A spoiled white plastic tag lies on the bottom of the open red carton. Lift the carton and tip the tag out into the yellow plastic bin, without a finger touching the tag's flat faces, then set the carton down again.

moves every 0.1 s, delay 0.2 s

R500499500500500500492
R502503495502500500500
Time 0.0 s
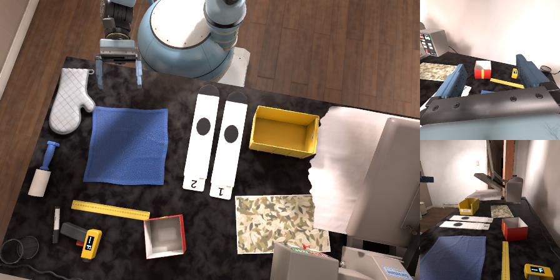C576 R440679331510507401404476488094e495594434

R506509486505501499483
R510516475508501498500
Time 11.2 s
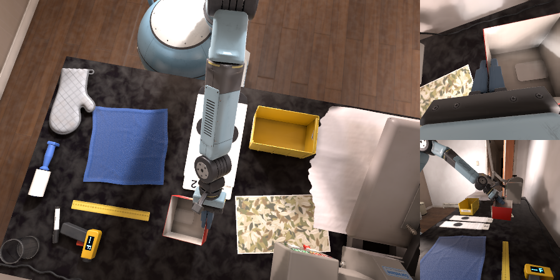C576 R505729236495567426404517522007e513624369

R540468532504498485500
R541469533504498484500
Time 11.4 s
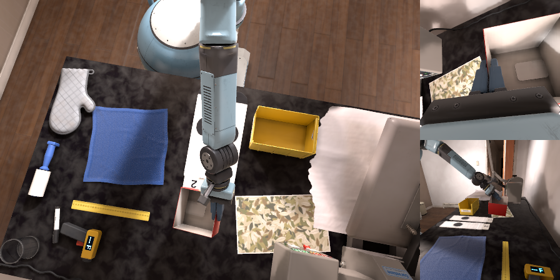C576 R513723243503569428406526521007e505619376

R539470534504498484500
R542472535504498483500e460494525
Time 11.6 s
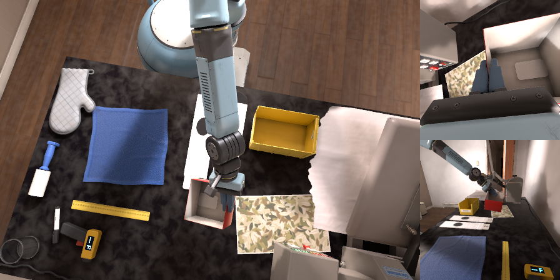C576 R522716250511570430409536521007e497615383

R542475536505498483500e457499521
R542478537505498482500e458503518
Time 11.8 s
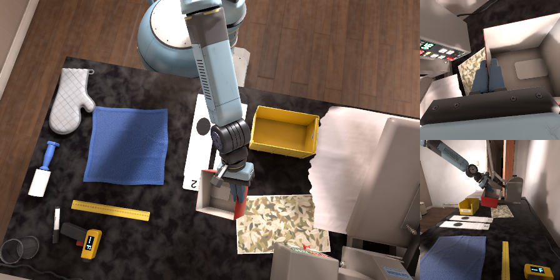C576 R531710257520570432414546521007e490613389

R543482538506498481500e460507514
R542486538506498480500e460511510
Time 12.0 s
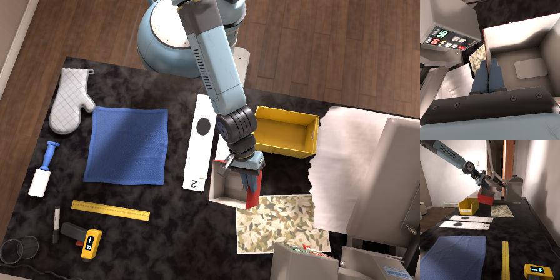C576 R540706265530569434420556522007e482613393

R541490538506497480500e463514506
R540493538506497481500e468514503
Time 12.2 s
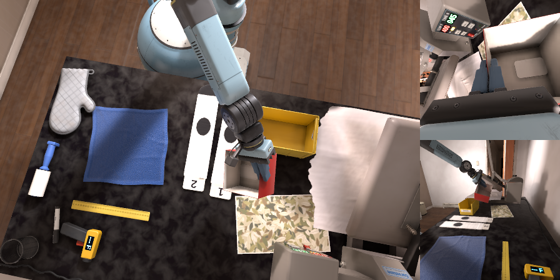C576 R549703273540567438428565524007e474615395

R539495537506498481500e470517500
R538497537506498480500
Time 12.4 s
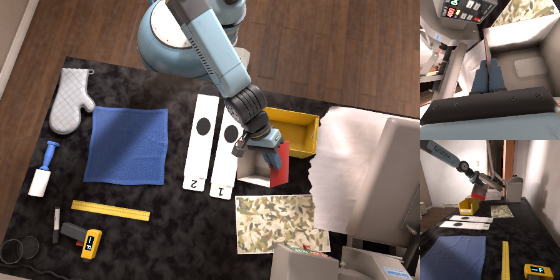C576 R557701281550563441437574525007e468617397

R536498536506498480500
R535500535506498481500
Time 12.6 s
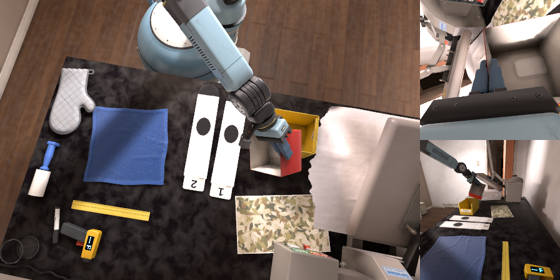C576 R566701289560558444448581528007e463620396

R534501534507498481500
R529502531507498480500
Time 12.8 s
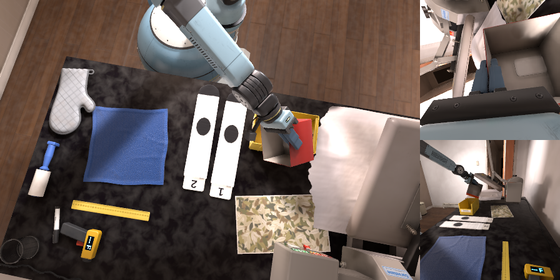C576 R573701296568551447459586531007e460623395

R524503527507498480500
R518503522507498481500e473538480
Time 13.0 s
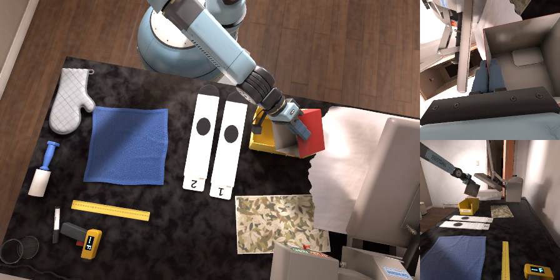C576 R580701303575544451471589535007e456628392

R513502518507498481500e471545479
R506502513507498481500
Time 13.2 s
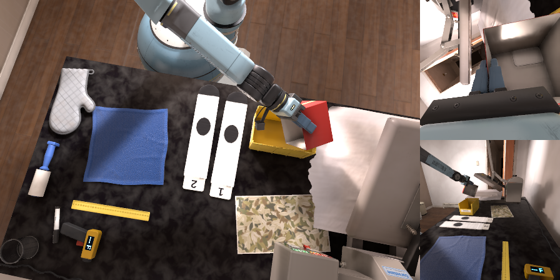C576 R584702308581535454483590539007e451635388

R500502509507498482500
R495502504507498482500e463572483
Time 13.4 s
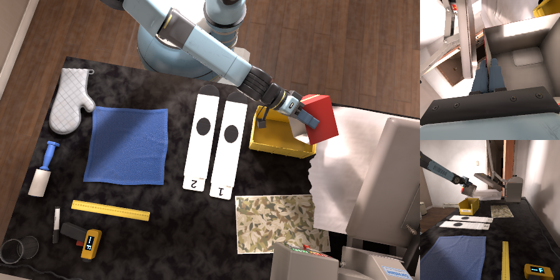C576 R586703311586526456495590544007e444646384

R490503500507498482500e465577486
R486504496506498482500e467581491
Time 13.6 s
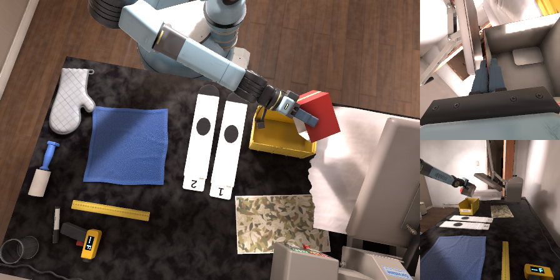C576 R585704312589516458506587548007e436660380

R484504494506498483500e471585495
R485505494506498485500e477586498
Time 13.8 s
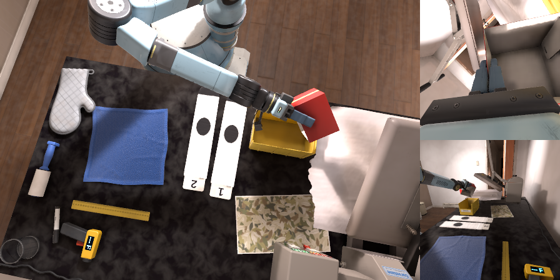C576 R582705311591506460517583552007e429677378

R485505494506499486500e483586501
R487505494505499488500e490583503
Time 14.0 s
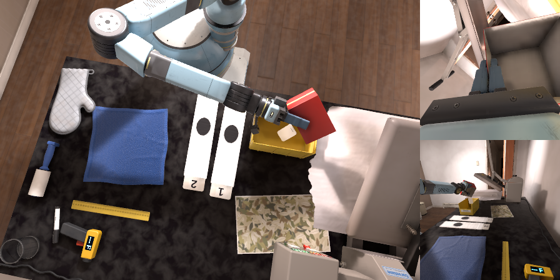C576 R579706310592498461526578556007e424695378

R490504495504499490500e496572503
R493503497503499493500e500555503
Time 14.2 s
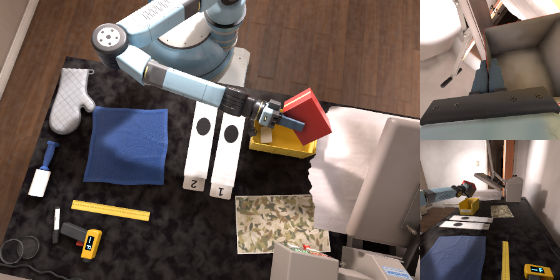C576 R576707309592491462532574560007e421712378

R496501499502500496500
hold
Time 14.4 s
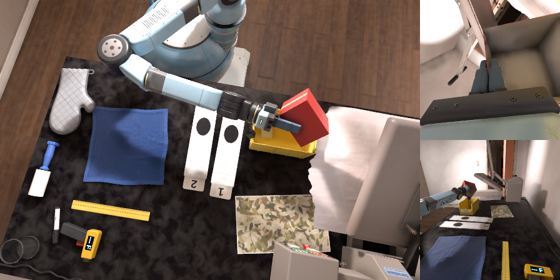C576 R574708308592487462536570562007e421724379

hold
hold
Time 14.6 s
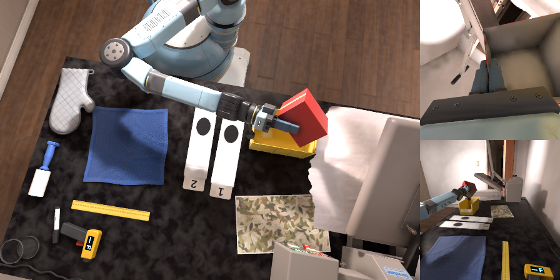C576 R574708308591486462537569562007e421725380

R505496502498499504500
R510493504496499509500
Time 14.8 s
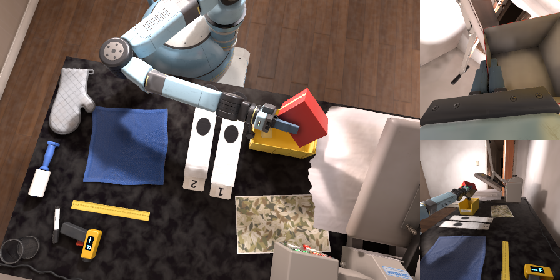C576 R574708308591486462537569562007e421725380

R515492506494499513500
R517492508493499515500e512419494
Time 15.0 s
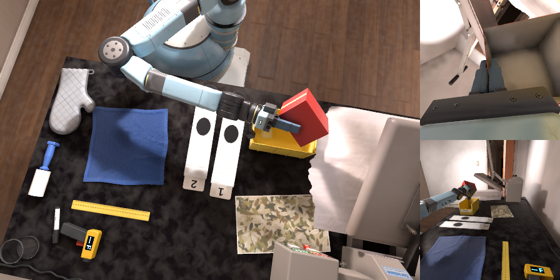C576 R576707308592490463532573560007e422716378

R518492507493499517500e518418497
R516493506492499518500e523417501
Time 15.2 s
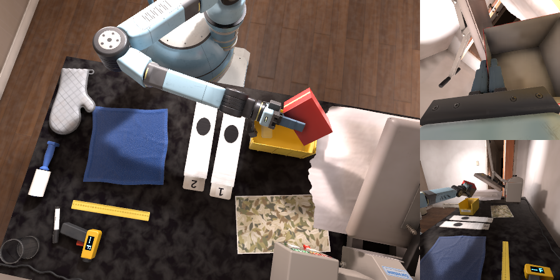C576 R581705310593501464520581555007e424698377

R512494503492499518500e524425505
R508495500492499517500e523438507
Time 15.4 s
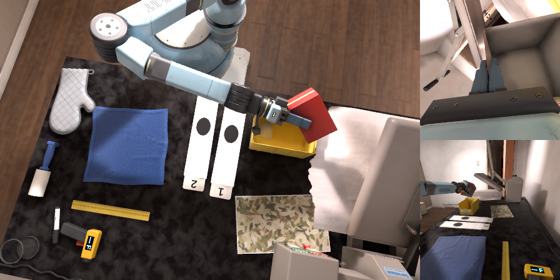C576 R584704311593512464508586550007e429681377

R502495495492499517500e518453508
R496496490492498517500e513467508
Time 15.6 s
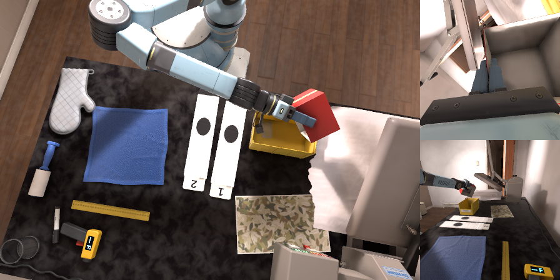C576 R585704311592519464500589546007e434667379

R489496485492498517500e506481507
R483495481492499517500e501492505
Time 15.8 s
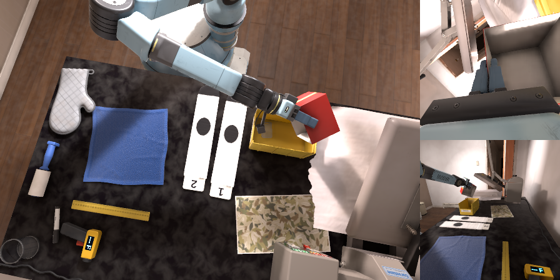C576 R584703309589528464488590541007e437659380

R476494476491500517500e496501504
R471495473491499517500e494506502
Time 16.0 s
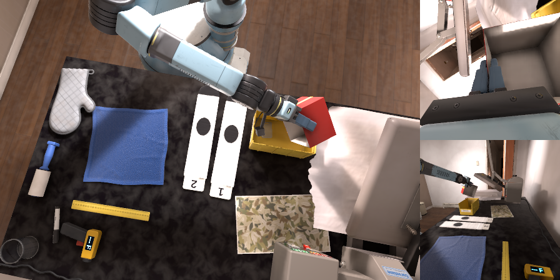C576 R581702305585537463476590535007e437658381

R466496469492499517500
R463497466492499517500e497501502
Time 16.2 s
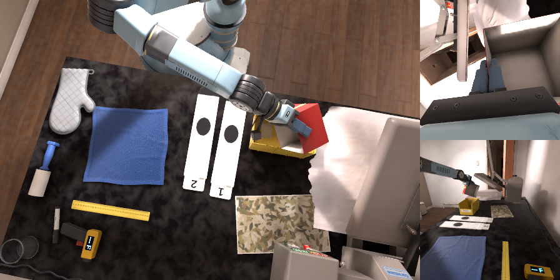C576 R575701300580545461464589529007e435659382

R460498464491499517500e499498502
R458499463491499517500
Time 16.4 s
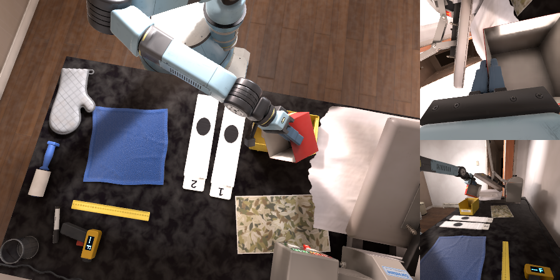C576 R567701292574553459452585523007e434660382

R457501463491499517500
R456502463491499517500
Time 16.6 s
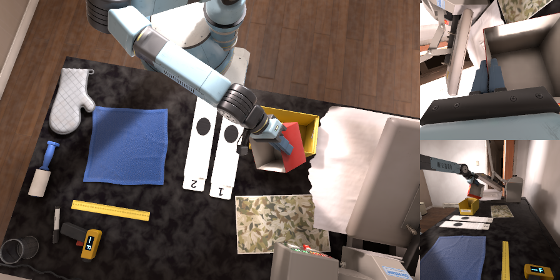C576 R558701285567559455442579517007e434660383

R456504462491499517500
R455507463491499516500
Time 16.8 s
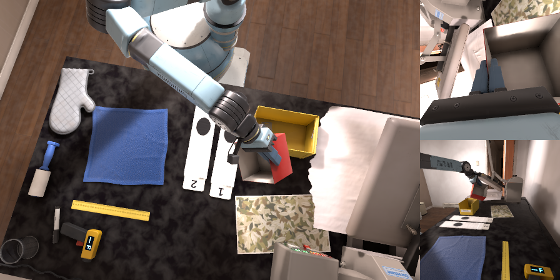C576 R549702277560564452432572511007e434660383

R456511463491499516500
R456514464491500515500
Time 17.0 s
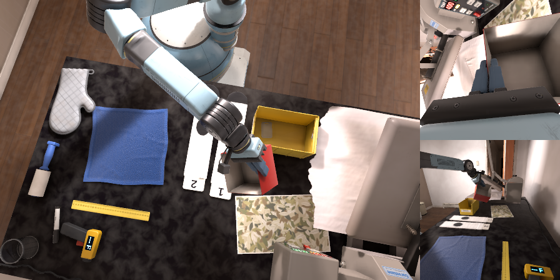C576 R539703269553568448423564506007e435660382

R458517465491500514500
R457519466491499514500e500509494
